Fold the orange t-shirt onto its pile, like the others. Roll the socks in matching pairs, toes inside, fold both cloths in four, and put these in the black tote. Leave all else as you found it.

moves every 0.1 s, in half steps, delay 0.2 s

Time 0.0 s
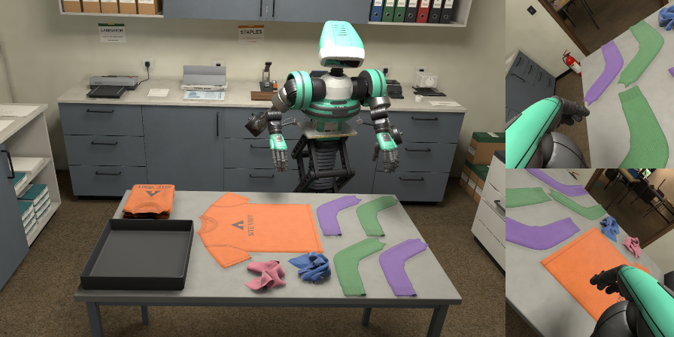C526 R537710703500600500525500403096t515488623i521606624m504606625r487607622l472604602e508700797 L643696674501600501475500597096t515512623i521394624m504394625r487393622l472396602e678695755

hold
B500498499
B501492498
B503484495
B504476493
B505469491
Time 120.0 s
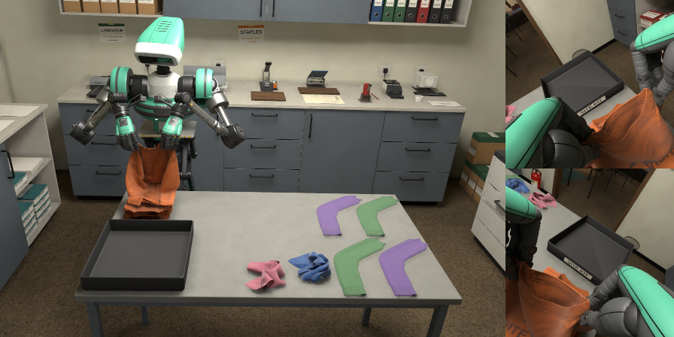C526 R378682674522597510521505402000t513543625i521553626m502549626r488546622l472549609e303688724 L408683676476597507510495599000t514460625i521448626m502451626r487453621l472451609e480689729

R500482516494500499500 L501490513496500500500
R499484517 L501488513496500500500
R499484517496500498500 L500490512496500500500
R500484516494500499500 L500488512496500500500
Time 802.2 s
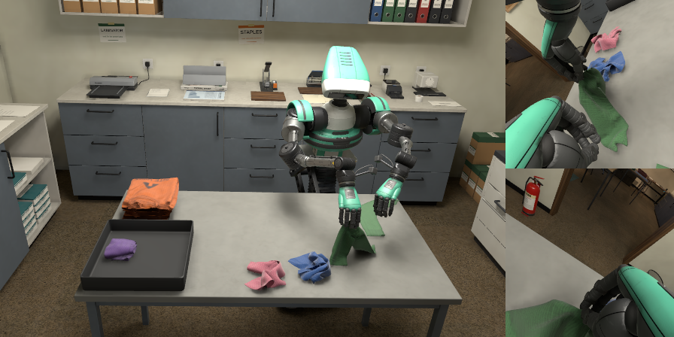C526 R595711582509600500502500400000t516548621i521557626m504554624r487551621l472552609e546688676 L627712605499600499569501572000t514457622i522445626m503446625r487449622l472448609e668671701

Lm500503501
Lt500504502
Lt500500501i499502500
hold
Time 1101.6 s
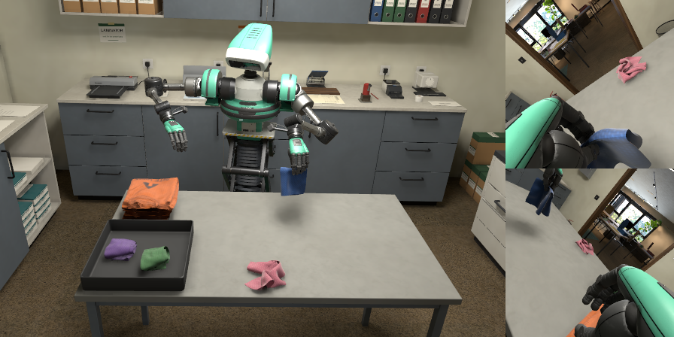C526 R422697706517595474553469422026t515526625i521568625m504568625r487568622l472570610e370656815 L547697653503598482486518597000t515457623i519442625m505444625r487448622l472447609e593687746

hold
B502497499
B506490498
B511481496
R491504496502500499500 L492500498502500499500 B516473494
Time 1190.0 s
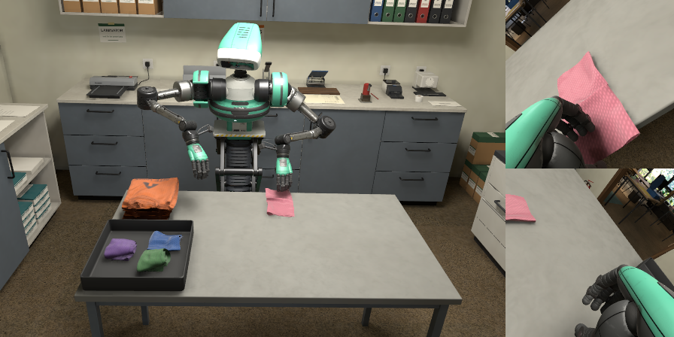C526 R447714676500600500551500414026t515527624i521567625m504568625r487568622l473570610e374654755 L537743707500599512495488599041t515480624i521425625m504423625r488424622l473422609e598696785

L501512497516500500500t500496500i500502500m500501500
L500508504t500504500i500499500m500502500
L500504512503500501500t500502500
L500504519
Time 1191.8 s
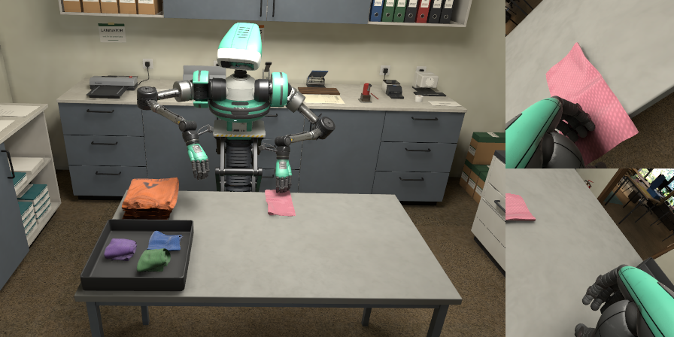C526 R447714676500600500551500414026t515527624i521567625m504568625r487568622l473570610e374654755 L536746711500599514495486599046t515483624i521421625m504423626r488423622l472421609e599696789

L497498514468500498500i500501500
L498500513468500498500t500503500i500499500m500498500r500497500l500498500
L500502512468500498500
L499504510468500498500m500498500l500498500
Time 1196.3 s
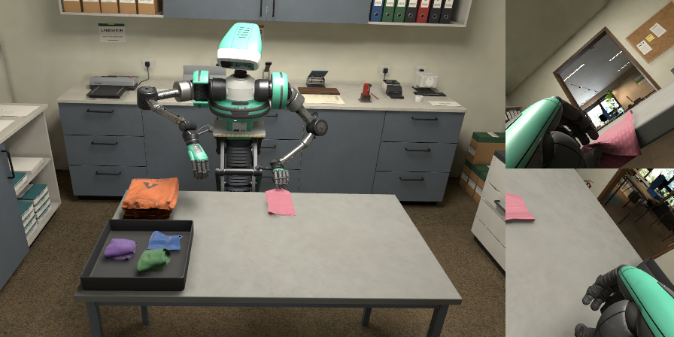C526 R447714676500600500551500414026t515527624i521567625m504568625r487568622l473570610e374654755 L536748712504552415497586552015t515468624i521437625m504438625r488438622l472436609e593705812

L498502504496500500500t500501500i500498500m500498500r500499500l500499500
L497504502493500500500t500505500i500495500m500494500r500494500l500494500
L496508500490500499500t500501500i500498500m500498500r500498500l500499500
L493512500490500499500t500506500i500495500m500494500r500494500l500494500
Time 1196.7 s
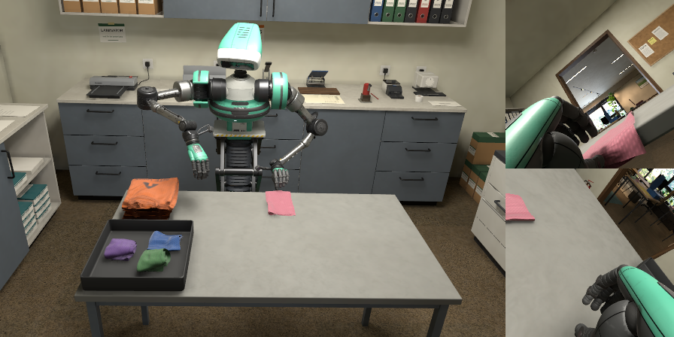C526 R447714676500600500551500414026t515527624i521567625m504568625r487568622l473570610e374654755 L535748713504549413498587549026t515473624i521433625m504433625r488433622l472431609e592706813

L489514497490500499500t500502500i500498500m500498500r500498500l500499500
L489512497493500500500t500506500i500495500m500495500r500495500l500495500
L490510499496500500500t500509500i500491500m500492500r500492500l500492500
L496506500r500492500
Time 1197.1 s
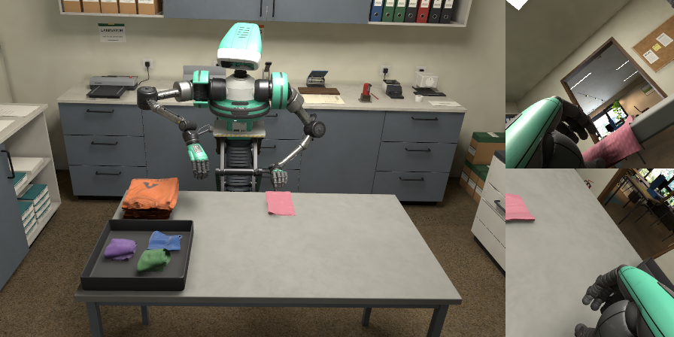C526 R447714676500600500551500414026t515527624i521567625m504568625r487568622l473570610e374654755 L534750713504543410498590543034t515477624i521428626m504428625r488428622l472426609e589709812

Ll500495500
L500500500
hold
hold
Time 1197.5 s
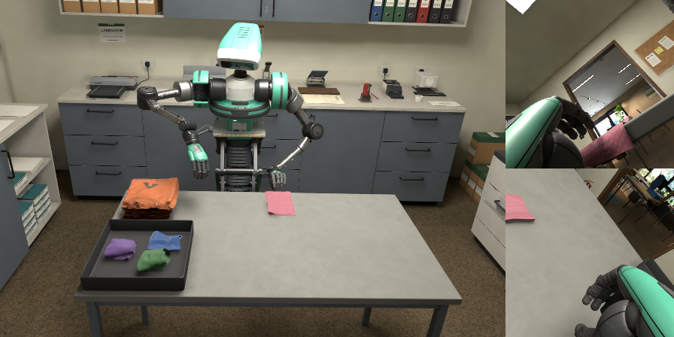C526 R447714676500600500551500414026t515527624i521567625m504568625r487568622l473570610e374654755 L533752713504541409498591541051t515486624i521420626m504420625r488419622l472418609e588711811

L499502498496500500500t500502500i500498500m500498500r500498500l500498500
L497506495492500498500t500501500i499500500m500499500r499500500l501500500
L496508486490500499500t500503500i500497500m500497500r500497500l500497500
L496504479490500499500i500498500
L499502472493500500500l500498500
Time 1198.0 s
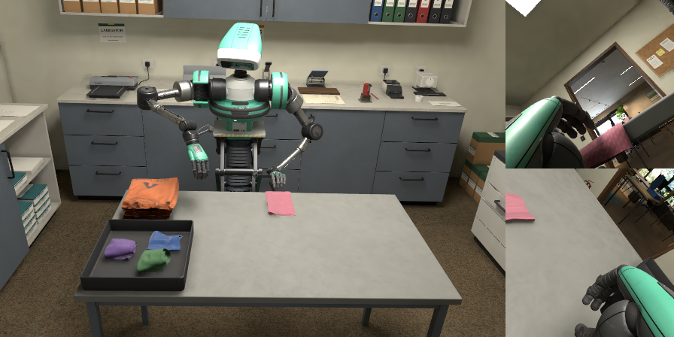C526 R447714676500600500551500414026t515527624i521567625m504568625r487568622l473570610e374654755 L532752712504538408498592538053t515487624i521419626m504419625r488418622l472416609e586712811

L501500467494500501500
L503498470496500500500
L502496480497500499500i500501500m500501500r500501500l500501500
L502494492
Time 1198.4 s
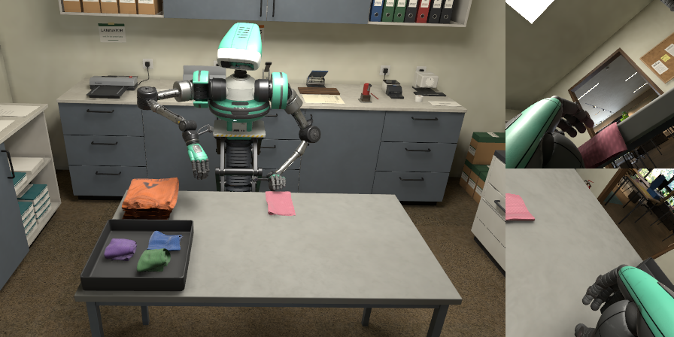C526 R447714676500600500551500414026t515527624i521567625m504568625r487568622l473570610e374654755 L532753707504533406498595533057t515489624i521417626m504417625r488416622l472414609e583714807

L501492497
L500492504t500499500
L500496512i500501500m500501500r500501500
L499498514l500501500
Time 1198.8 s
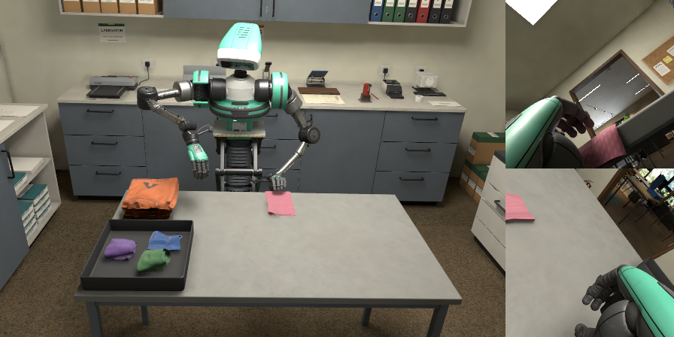C526 R447714676500600500551500414026t515527624i521567625m504568625r487568622l473570610e374654755 L532752704504531405498595531057t515489624i521418626m504418625r488417622l472415609e582715805

L498496513m500501500l500500499
L498494513t501498500i500501500r500505500l500505500
L499494510t501491500i500505500m500502500r500506500l500506500
L501492506503500501500t500499500i500501500m500501500r500502500l500502500
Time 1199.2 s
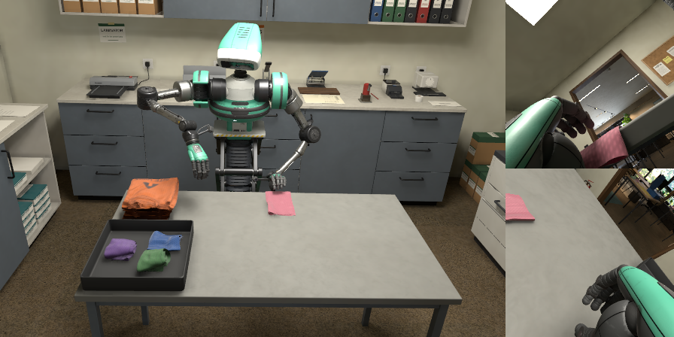C526 R447714676500600500551500414026t515527624i521567625m504568625r487568622l473570610e374654755 L532751707504531405498595531055t515489624i521418626m504418625r488418622l472416609e584714807

L504492502507500500500t500496500i500505500m500505500r500503500l500503500
L506494501509500499500t500496500i500505500m500505500r500503500l500503500
L504494500507500500500t500496500m500505500
L503496501506500501500t500493499i500504499r500505500l500505500
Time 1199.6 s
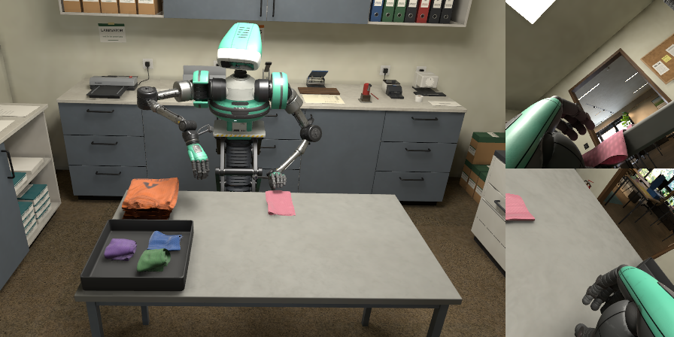C526 R447714676500600500551500414026t515527624i521567625m504568625r487568622l473570610e374654755 L533749708504535406498594535047t515484624i521423626m504422625r488423622l472421609e586712808

Lt500501500i500501500m500501500r500502500l500501500
L500500500t499500500i500499500m500501500r500499500l500499500
Lt500502500r500498500
hold
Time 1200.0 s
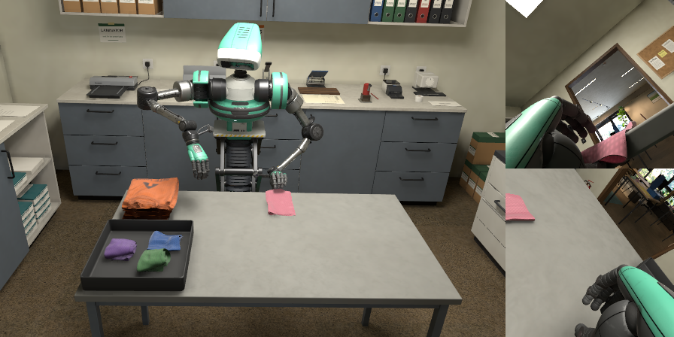C526 R447714676500600500551500414026t515527624i521567625m504568625r487568622l473570610e374654755 L533749708504538408498593538039t515480624i521427625m504425625r488427622l472425609e587711809

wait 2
L503498501502500499500t500499500i500501500r500503500l500503500
L504498502504500500500t500494500i500503500m500502500r500506500l500506500
L507498503507500500500t500498500i500502500r500502500l500502500
L508498502510500501500t500496500i500505500m500505500r500505500l500505500
L507496503513500502500t500497500i500505500m500505500r500504500l500504500
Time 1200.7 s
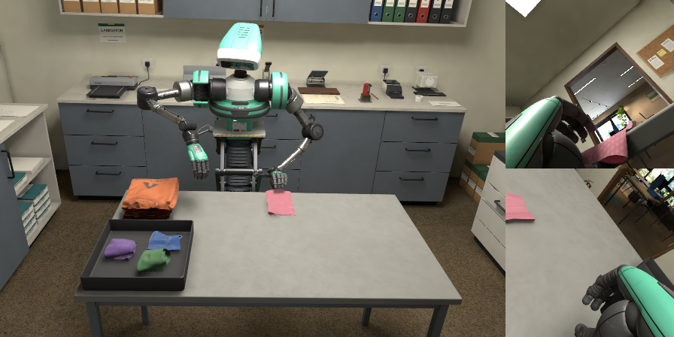C526 R447714676500600500551500414026t515527624i521567625m504568625r487568622l473570610e374654755 L534749708504540408498592540036t515478624i521427625m504427625r488429622l472428609e588710809

L506498506512500500500t500494500i500505500m500505500r500505500l500505500
L506498506512500500500t500497500i500505500m500505500r500505500l500505500
L506498506512500500500t500497500i500505500m500505500r500505500l500505500
L503498505510500501500t500497500i500505500m500505500
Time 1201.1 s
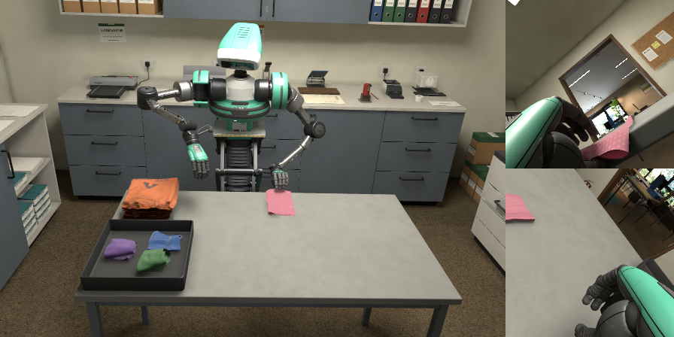C526 R447714676500600500551500414026t515527624i521567625m504568625r487568622l473570610e374654755 L535749709504547412498589546027t515475624i521432625m504432625r488433622l472432609e590708811

L502498503i500504500m500504500
L499498503503500501500t499496500
Lt499496500
Lt500496499i500503499m500502499r500504500l500504500
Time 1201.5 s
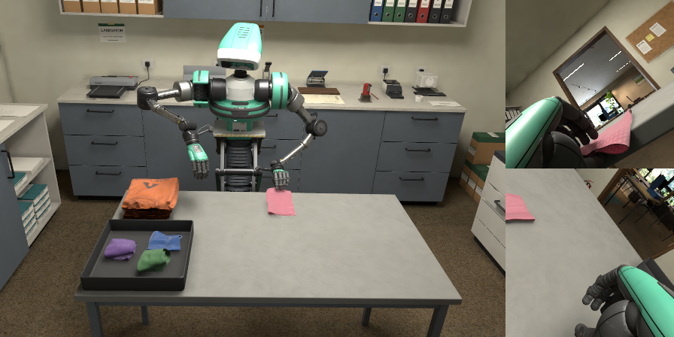C526 R447714676500600500551500414026t515527624i521567625m504568625r487568622l473570610e374654755 L536749710504552415497585552018t516471624i521438625m504438625r488438622l472436609e592706812

Lt501492498i500506499m500504499r500507500l500507500
Lt500499500i500501500m500501500r500502500l501502500
Lt500497500i500501500r500503500l501503500
Lt501491497i500504498m500502499r500502500l500502500
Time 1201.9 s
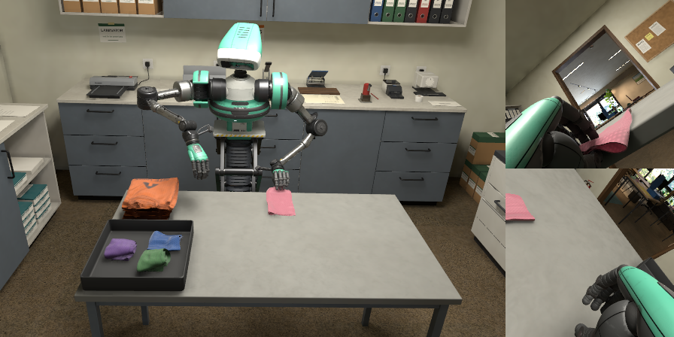C526 R447714676500600500551500414026t515527624i521567625m504568625r487568622l473570610e374654755 L536749710504553415497585553009t515465623i521442625m504441625r488442622l472440609e592706812

Lt502482494i500509497m500505498r500503500l500503500
Lt502478490i499512495m500507497r500502500l500502500
Lt502480491i499512496m500506498
Lt503480490i499514494m501505498r500502500l500502500
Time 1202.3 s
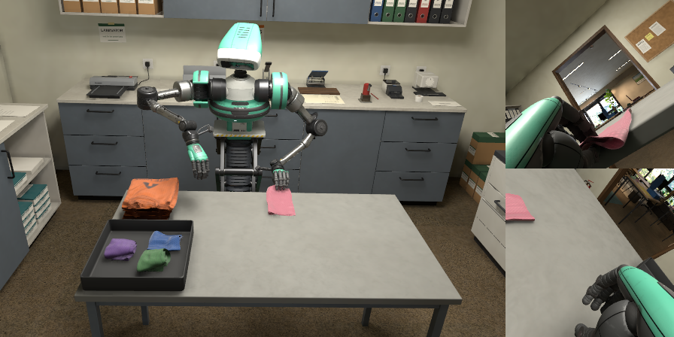C526 R447714676500600500551500414026t515527624i521567625m504568625r487568622l473570610e374654755 L536749710504553415497585553000t516458622i521444624m504444624r488445622l472444609e592706812

Lt503479490m501505498
Li499515494r500502500l500502500
hold
Lt503478490i499516494m500506498r500501500
Lr500501500l500501500
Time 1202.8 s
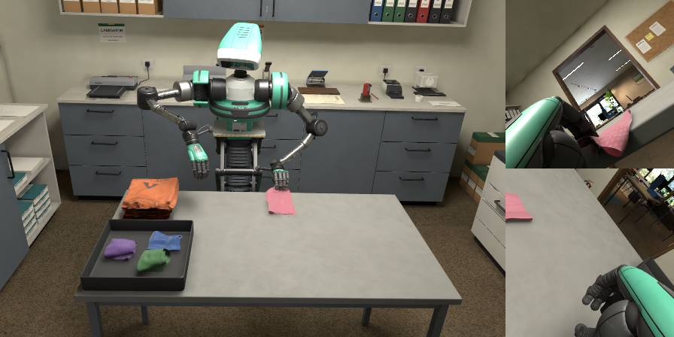C526 R447714676500600500551500414026t515527624i521567625m504568625r487568622l473570610e374654755 L536749710504553415497585553000t516457622i521443625m505446624r488448622l472446609e592706812

L502498499t503478489i499517494r500501500
L502490496504500500500t502477488i498518493m500506497r500502500l500502500
L500480493512500500500
L500468488519500500500m500507498e521478492
L501460486524500501500
L502458480527500502500
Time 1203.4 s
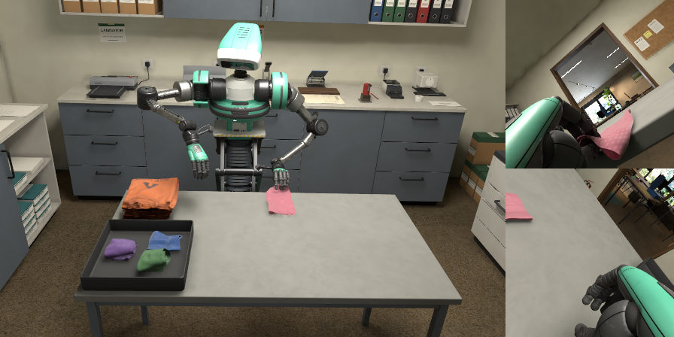C526 R447714676500600500551500414026t515527624i521567625m504568625r487568622l473570610e374654755 L536747709504556418497583556000t516456622i523445625m504447624r488450622l472448609e594705812

L501460476527500502500t503476489i496517493m501506497r500501500l500501500
L499462472527500502500
L500464469529502501500t503476488i497518492
L502468468529502501500t504476488i500520492m501507497r500501500l500501500
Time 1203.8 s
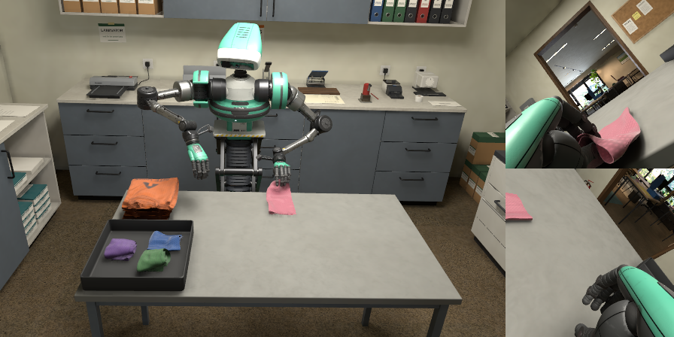C526 R447714676500600500551500414026t515527624i521567625m504568625r487568622l473570610e374654755 L536739705504571430496570571000t515456622i522445626m503448624r488451622l472449609e598700809

L502472466530500503500
L500476462530500503500
L501480460532500502500r500501500
L503482458532500502500m502508496
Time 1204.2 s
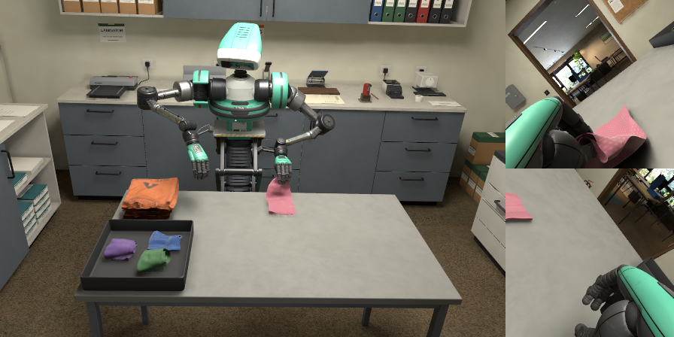C526 R447714676500600500551500414026t515527624i521567625m504568625r487568622l473570610e374654755 L537732698503586449496551586000t514456622i517444626m503448625r488452622l472450609e600697798

L502484457533500503500t504475487l500501500
L501486455533500503500
L501490455532500502500
L502496454531500500500
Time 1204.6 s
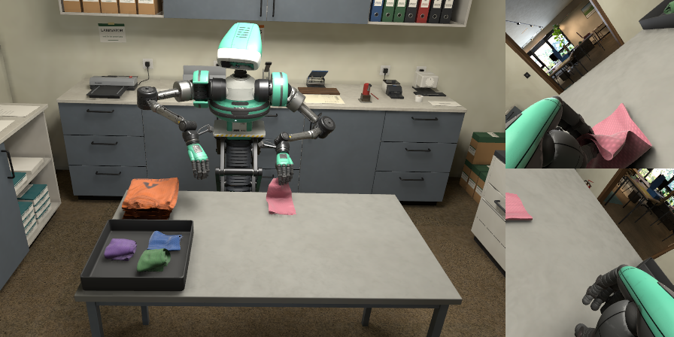C526 R447714676500600500551500414026t515527624i521567625m504568625r487568622l473570610e374654755 L537729689501596470495530595000t515456622i517444626m504448625r488453622l472451610e596697785

L502500454529502501500
L502504457527500502500
L502508457527500502500
L502510457527500502500
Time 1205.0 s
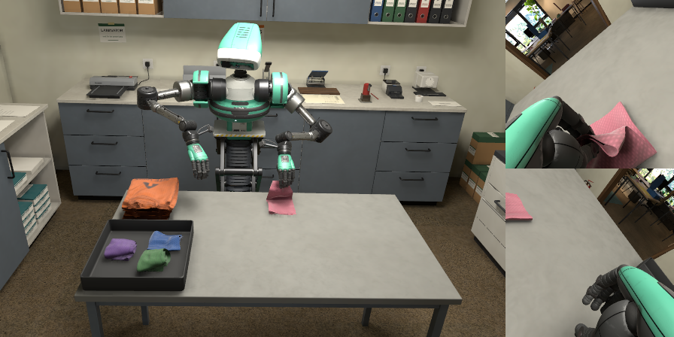C526 R447714676500600500551500414026t515527624i521567625m504568625r487568622l473570610e374654755 L537729681501600490495510599000t515455622i518444626m504448625r488453622l472451609e591697775

L503512456527500502500
L503514458524500501500
L501516460523500500500
L503522463523500500500
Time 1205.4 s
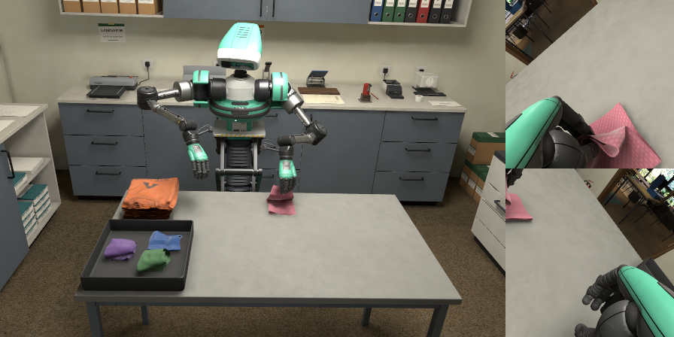C526 R447714676500600500551500414026t515527624i521567625m504568625r487568622l473570610e374654755 L538731673499599511495489599000t515455622i517444626m504448625r488453622l472451609e582696763

L502526466522500501500
L502524473517500501500
L500516481512500500500
L501508490
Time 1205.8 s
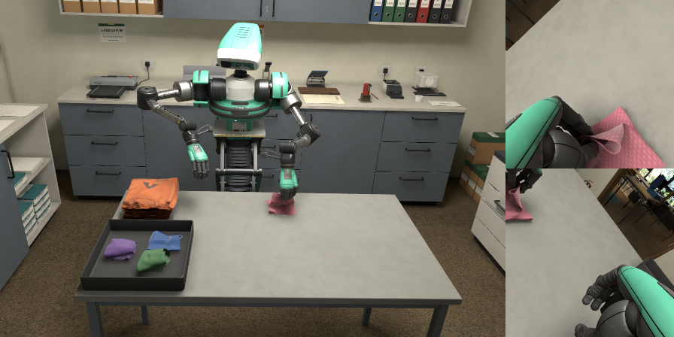C526 R447714676500600500551500414026t515527624i521567625m504568625r487568622l473570610e374654755 L538736665499596529496471596000t515455622i517444626m504448625r488453622l472451609e572692752

hold
L501500502500500500500
hold
L500498500
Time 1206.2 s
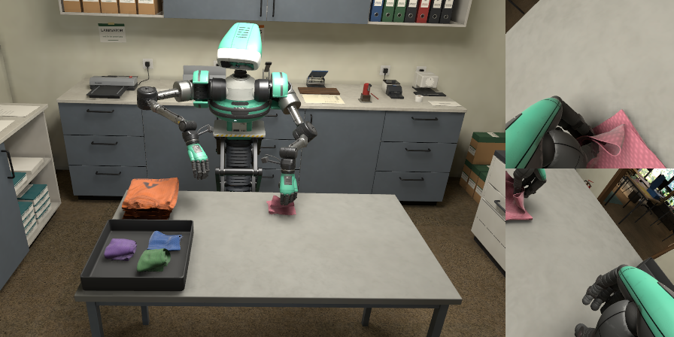C526 R447714676500600500551500414026t515527624i521567625m504568625r487568622l473570610e374654755 L538738663499594534496466594000t515455622i517443626m504448625r488453622l472451609e568690749

hold
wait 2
L500494507496500500500
L499488514490500499500
L500484523486500499500e539510530
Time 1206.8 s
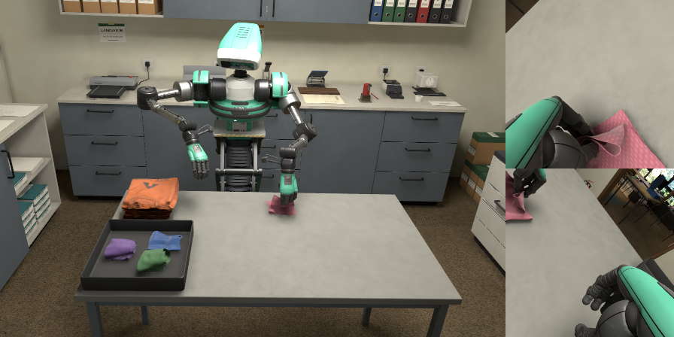C526 R447714676500600500551500414026t515527624i521567625m504568625r487568622l473570610e374654755 L538738663498594534496466594000t515455622i517443626m504448625r488453622l472451609e569691749

L500480531484500500500
L500480535483500499500
L498484534483500499500
L498486534481500500500
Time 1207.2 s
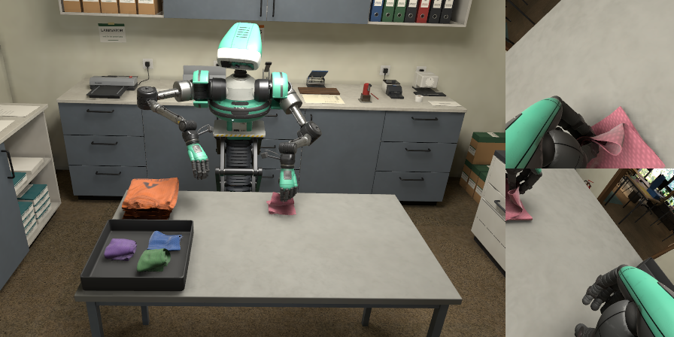C526 R447714676500600500551500414026t515527624i521567625m504568625r487568622l473570610e374653755 L538735667499597525496475597000t515455622i517444626m504448625r488453622l472451609e575692754

L500488538481500500500
L498490543481500500500
L497492544480500498500
L498494539480500498500
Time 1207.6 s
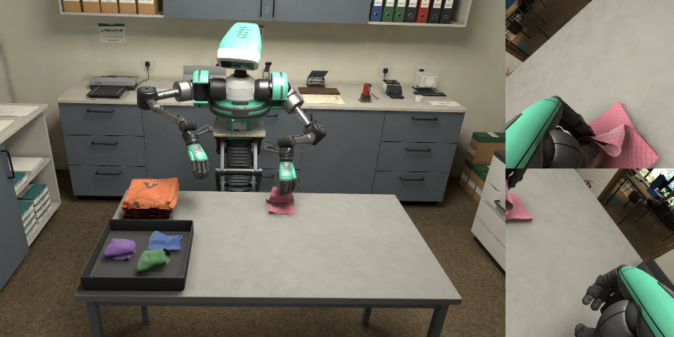C526 R447714676500600500551500414026t515527624i521567625m504568625r487568622l473570610e374653755 L538732675500600509495491600000t515456622i517444626m504448625r488453622l472451609e586696766

L499496529483500499500
L499502506498500501500
L501508483517500501500
L501514467527500502500
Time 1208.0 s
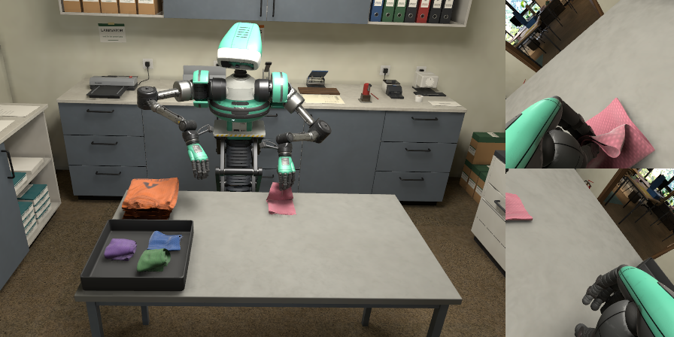C526 R447714676500600500551500414026t515527624i521567625m504568625r487568622l473570610e374653755 L537731682501600496495504600000t515456622i517444626m504448625r488453622l472451609e590697773

L501516460529500501500
L501516460527500502500
L501516464523500503500
L502518468522500501500
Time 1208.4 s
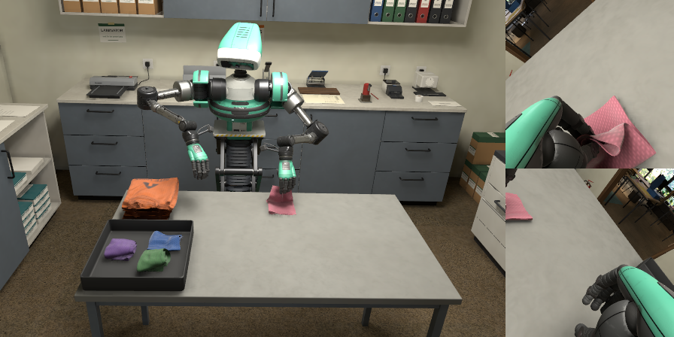C526 R447714676500600500551500414026t515527624i521567625m504568625r487568622l473570610e374653755 L537734675499599515495485599000t515456622i517444626m504448625r488453622l472451609e582695762

L501518471521500499500
L501514476516500500500
L501510483510500501500
L500506493506500501500
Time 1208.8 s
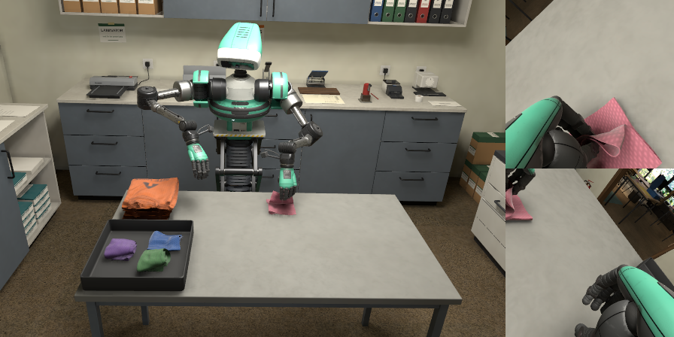C526 R447714676500600500551500414026t515527624i521567625m504568625r487568622l473570610e374653755 L538737670499596529495471595000t515455622i517444626m504448625r488453622l472451609e575693755

hold
hold
hold
hold
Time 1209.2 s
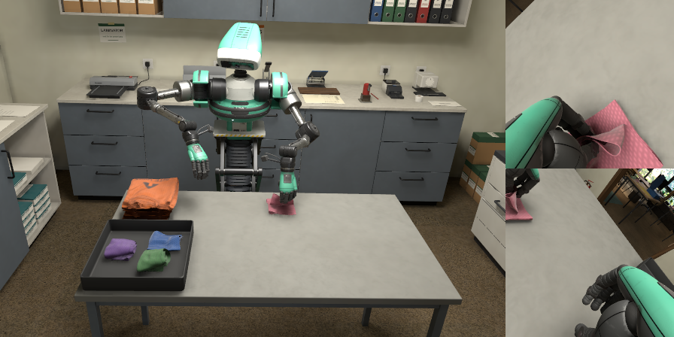C526 R447714676500600500551500414026t515527624i521567625m504568625r487568622l473570610e374653755 L538739668498594534495465594000t515455622i517443626m504448625r488453622l472451609e572692752

hold
hold
L501502497504500500500
L500504493509500499500
L499508487514500501500
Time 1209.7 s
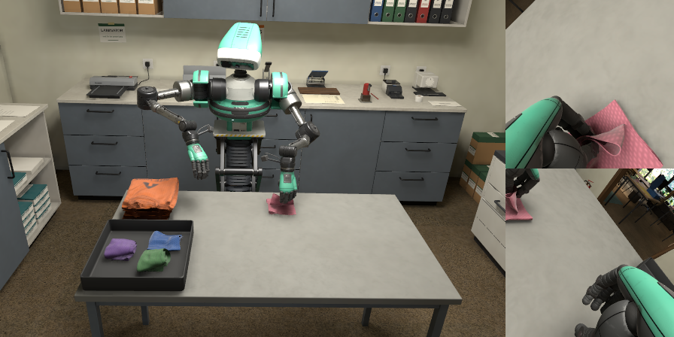C526 R447714676500600500551500414026t515527624i521567625m504568625r487568622l473570610e374653755 L538739668498594534495465594000t515455622i517443626m504448625r488453622l472451609e572692752

L501510486517500501500
L501512486517500501500
L502512487514500501500
L500514488513502502500
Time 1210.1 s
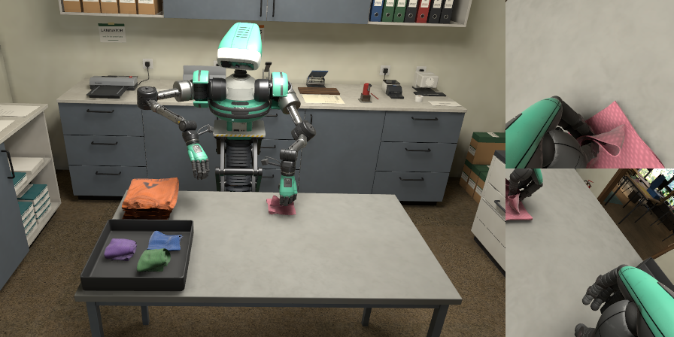C526 R447714676500600500551500414026t515527624i521567625m504568625r487568622l473570610e374653755 L538741666498589545495455589000t515455622i517443626m504448625r488453622l472451609e566689747

L499514491512502500500
L500510493507500500500
L501506497504500500500
L500504500
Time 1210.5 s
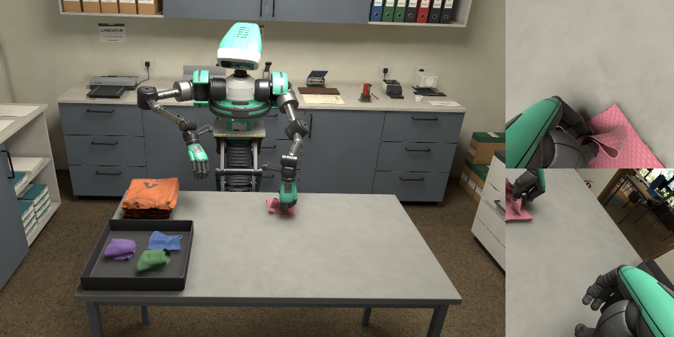C526 R447714676500600500551500414026t515527624i521567625m504568625r487568622l473570610e374653755 L538743664497584554496446584000t515455622i517443626m504448625r488453622l472451609e556683741

hold
hold
hold
hold
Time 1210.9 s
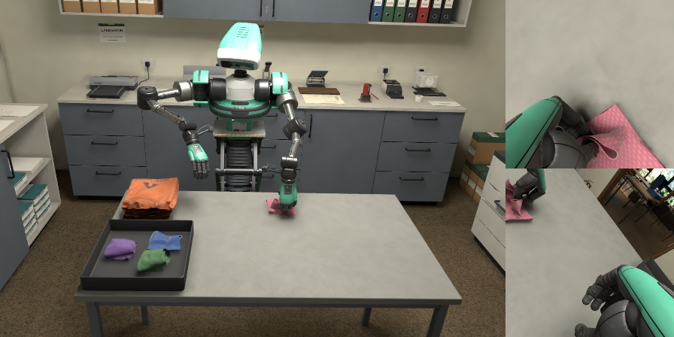C526 R447714676500600500551500414026t515527624i521567625m504568625r487568622l473570610e374653755 L538744664497584554496446584000t515455622i517443626m504448625r488453622l472451609e554682740

L502498499490500499500t504476488
L501498497480500498500t503483492i502516493m500505497r500498500l500497500
L502498499478498499500t501497499i503507497m500499499r499493500l499493500
L500498500481498500500t500506502i503501499m500496501r500494499l500491500
L500498500486500499500t499511502i502498499m500494500r500490500l500491500
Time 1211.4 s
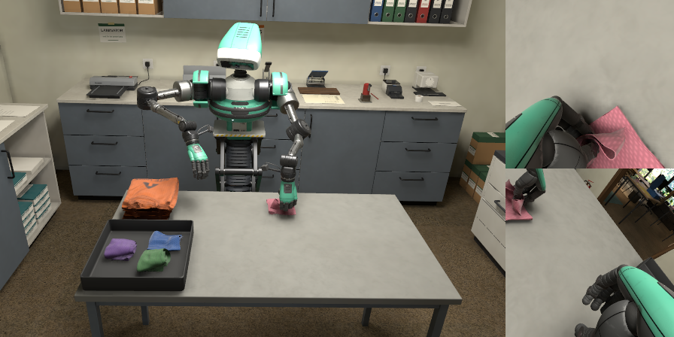C526 R447714676500600500551500414026t515527624i521567625m504568625r487568622l473570610e374653755 L538744663498589545496455589000t516455622i519443626m504447625r488450622l472448609e561687744

L499500498486500499500t498510502i501500499m500495501r500494500l501495500
L501500497481500500500t499509501i500495500m500494500r500493500l501494500
L502500499478500499500t500503500i500498500m500498500r500497500l500497500
L502500496478500499500t500504500i500495500m500496500r500495500l500495500e530512522
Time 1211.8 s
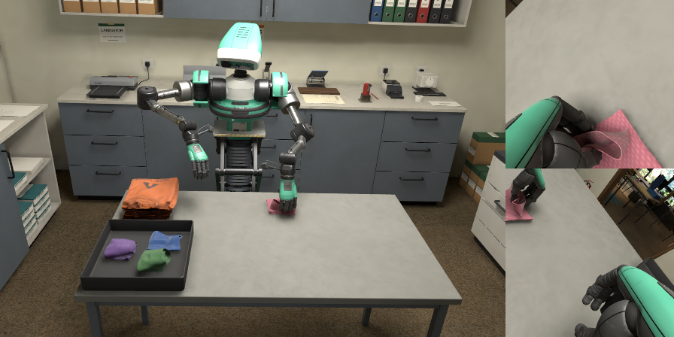C526 R447714676500600500551500414026t515527624i521567625m504568625r487568622l473570610e374653755 L538744662499594535495465594008t515465624i521442625m504441625r488442622l472440609e565690747

L500500496481500500500t500501500i500498500m500498500r500498500l500498500
L500502496484500500500t500504500i500495500m500495500r500495500l500495500
L500500496486500499500t500502500i500498500m500498500r500498500l500498500
L500502496488500500500t500505500i500495500m500495500r500495500l500495500
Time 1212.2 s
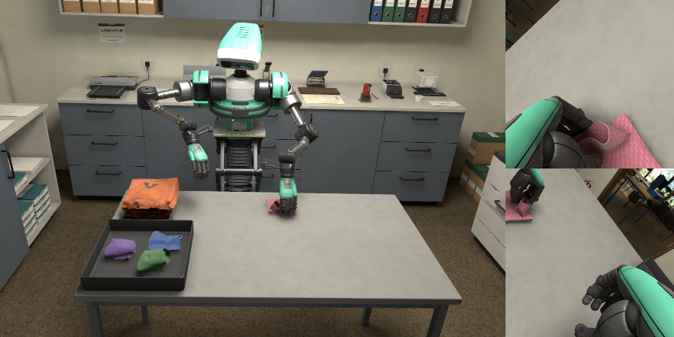C526 R447714676500600500551500414026t515527624i521567625m504568625r487568622l473570610e374654755 L538745661499598520495480598017t515469625i521438625m504437625r488437621l472435609e571693752

L501502494487500498500t500502500i500498500m500498500r500498500l500498500
L501500494483500499500t500505500i500495500m500495500r500495500l500495500
L500500493476500499500t501502500i500498500m500499500r500498500l500498500
L500498493474500500500t501505500i500495500m500496500r500495500l500495500
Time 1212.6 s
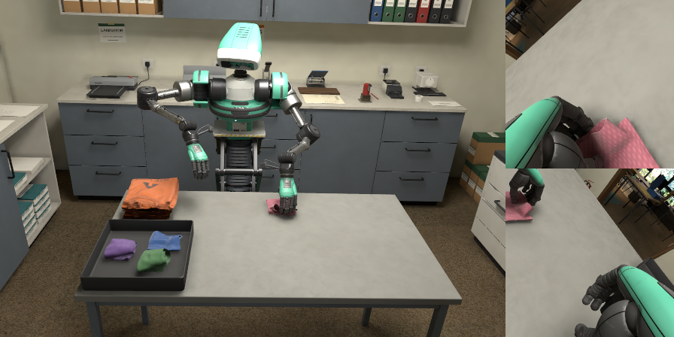C526 R447714676500600500551500414026t515527624i521567625m504568625r487568622l473570610e374654755 L538745659500600509495491600026t514473624i521433625m504432625r487432622l472430609e574696756

L501500494477500500500m500497500
L500500496486500499500t500503500
hold
hold
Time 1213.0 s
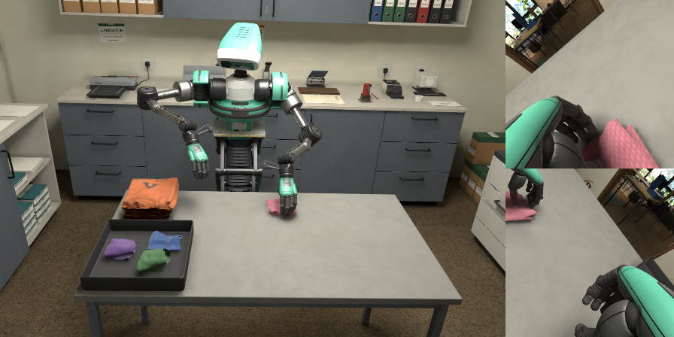C526 R447714676500600500551500414026t515527624i521567625m504568625r487568622l473570610e374654755 L538745657500600492495508600035t515478624i521428625m504428625r487427622l472426610e577698760

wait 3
L501500502
L503500501
hold
hold
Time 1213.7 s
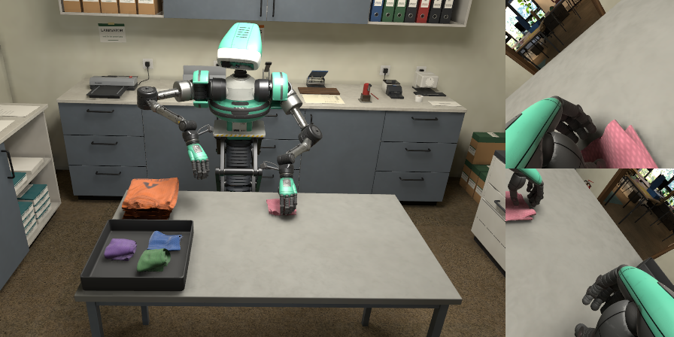C526 R447714676500600500551500414026t515527624i521567625m504568625r487568622l473570610e374654755 L538745657500600492495508600035t515478624i521428625m504428625r487427622l472425609e577699760

hold
L500486507502500499500i500501500r500501500l500501500
L500474512504500500500t500499500i500502500m500501500r500502500
L498468513506500501500
L498472515506500501500m500502500l500501500
